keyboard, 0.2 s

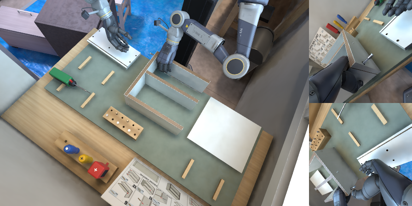R -79 680 549, 86 23 -45, -32 94 -14, 63, tips 15 9 124, 21 87 125, 4 88 126, -13 87 122, -27 88 109. L 102 771 489, 15 98 -9, 57 -2 82, 10, tips 5 -31 123, 20 -56 125, 5 -56 124, -12 -55 121, -29 -55 110. Base. Camera 840, 7 93 35, 100 -7 0

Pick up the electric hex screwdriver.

R> a27 r2 s12 k2 q5 j6 x5 index 0 -2 0 middle 0 -2 0 L> x10
